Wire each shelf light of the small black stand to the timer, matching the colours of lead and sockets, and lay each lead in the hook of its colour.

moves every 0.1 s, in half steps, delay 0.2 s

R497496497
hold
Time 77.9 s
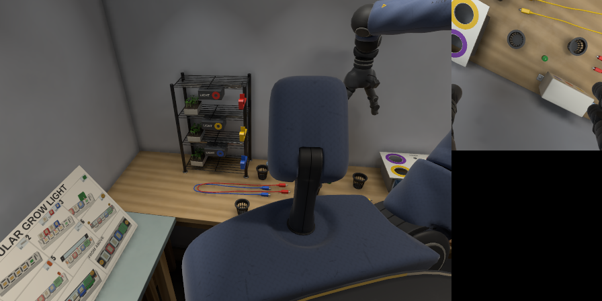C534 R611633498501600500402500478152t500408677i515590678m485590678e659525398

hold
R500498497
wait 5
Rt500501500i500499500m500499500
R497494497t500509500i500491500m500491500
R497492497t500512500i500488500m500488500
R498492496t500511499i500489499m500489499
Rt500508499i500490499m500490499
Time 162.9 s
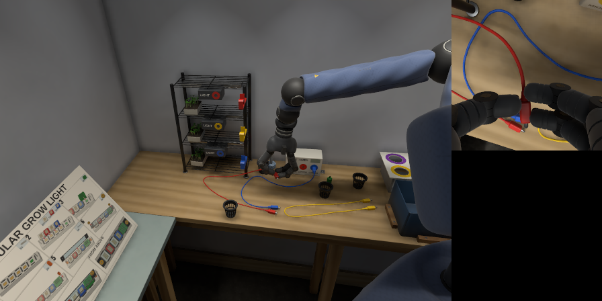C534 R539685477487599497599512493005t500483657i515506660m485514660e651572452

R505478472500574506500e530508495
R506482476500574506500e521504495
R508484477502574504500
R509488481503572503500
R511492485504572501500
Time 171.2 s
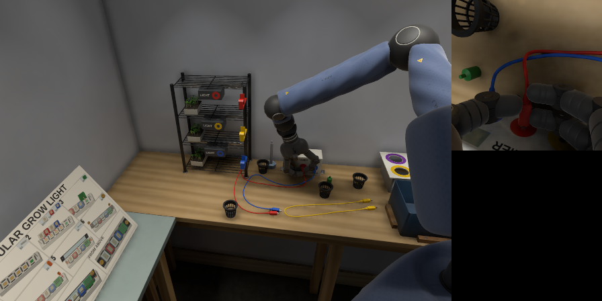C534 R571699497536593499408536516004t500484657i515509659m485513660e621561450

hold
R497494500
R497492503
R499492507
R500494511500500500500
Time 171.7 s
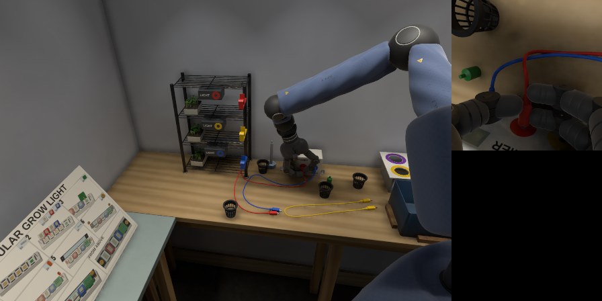C534 R571699497536593499408536516004t500485657i515509659m485513660e620561450

R502494513
R502494513
hold
hold
hold
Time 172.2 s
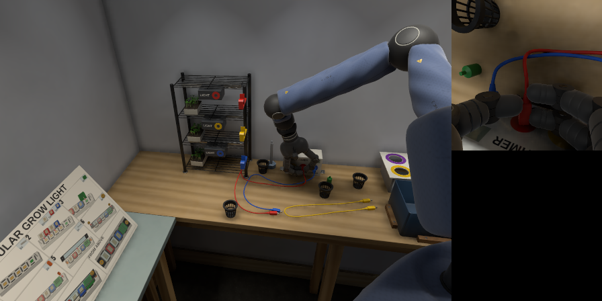C534 R571699498536593498408536515004t500485658i515509659m485513661e620561450

R497494506
R499494501
R497494500t500515491i500490494m500487492
Rt500502498i500503499m500499497
Rt500493501i500511501m500508499
Rt500492501i500513501m500509499
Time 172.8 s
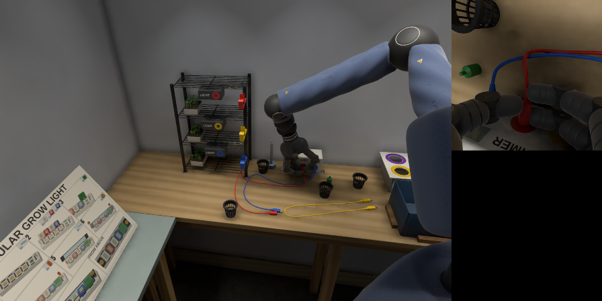C534 R571699498536593499408536516004t500484658i515509659m485513661e620561450

Rt500492501i500511501m500509500
Rt500496500i500505500
Rt500499500i500501500m500505501
Rt500501500
hold
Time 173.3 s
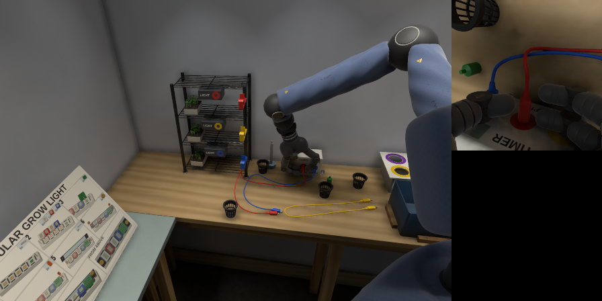C534 R571699498536593499408536516024t500476658i515522660m485522660e620561450

hold
Rm500500501
hold
R497494497m500499500
R488472489e487486493
R479446478m500498500e485470484
R474432457500496500500m500498500
R479442440499486501500
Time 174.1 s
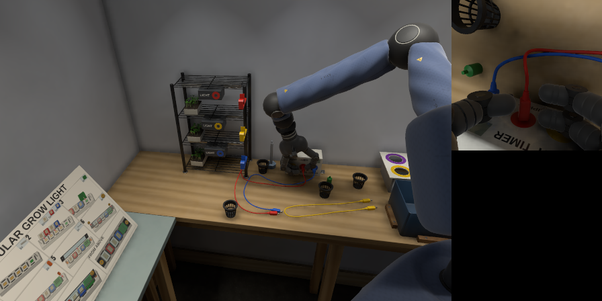C534 R570696497536593498408536516024t500477659i515522660m485524660e620560450

R481460444499464504500
R483478457496440507500e523466478
R483490468496426507500e530470479
R482492472496420510500e550480484
R482494472496418510500e575510501
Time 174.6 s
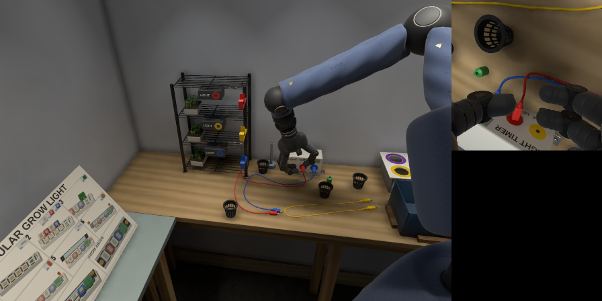C534 R564685485531595510408532479023t500477659i515522660m485522660e625546441

R485494472496418510500e585524508
R485496475495420509500e591542516
R482494475492418509500e584536509
R482494475492418506500e585548514
R483492474492418506500e577548511
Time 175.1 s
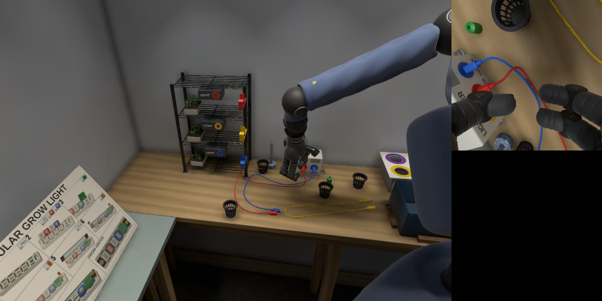C534 R559684480513597521439524424023t500477659i515522660m485522660e641549441

R483496474490418505500
R483494477489418503500
R481496477489418500500e530512497
R479496478490418499500e524524506
R481496477490418499500e518536513
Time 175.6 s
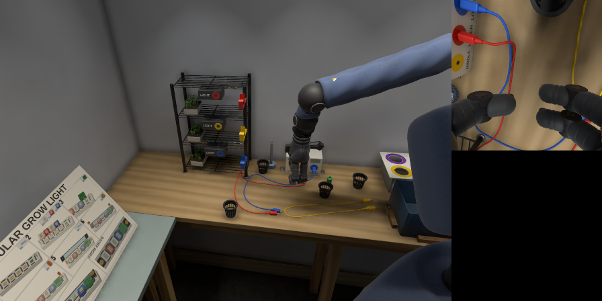C534 R555684474495599515506515401023t500477659i515522660m485522660e657557443

R482496478491418498500
R481498477491418495500
R479496475493418493500
R478498477493418493500e453482503
R479498475493418493500e445474501
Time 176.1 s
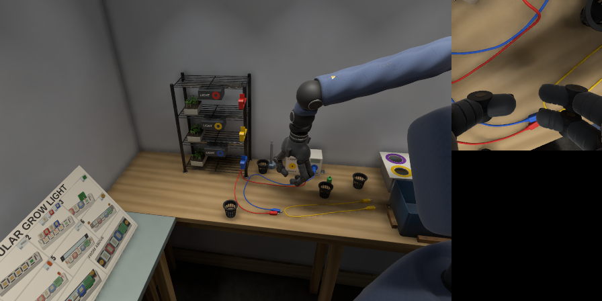C534 R550683468492600501572506431023t500477659i515522660m485522660e658561444

R479500475494418492500e435472500
R478502474497418492500
R478504471498418490500e435498508
R476506470500418489500e435504511
R473510467501418490500e428494504
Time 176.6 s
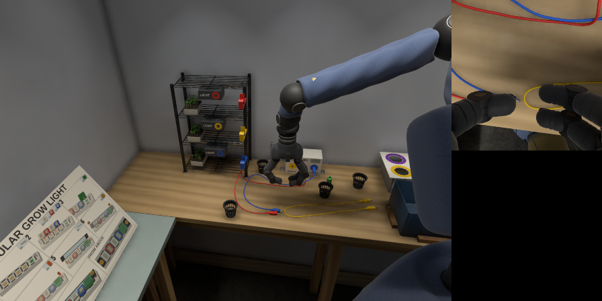C534 R545684462502600493600498498023t500477659i515522660m485522660e643553444

R470512464502418491500e422476493
R472514463504420490500
R473520464504424490500
R482542475503446494500
R491558486501472499500
